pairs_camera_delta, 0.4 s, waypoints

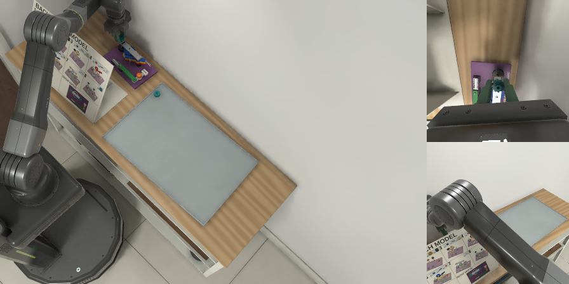R -391 -443 1675, -12 37 92, 57 -74 37, 26. Base. Camera 2376, 11 -37 -92

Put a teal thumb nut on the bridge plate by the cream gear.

position x=+1 y=+2 z=+2 grip=-26 | base forward=+0 left=+0 turn_left=+0.0
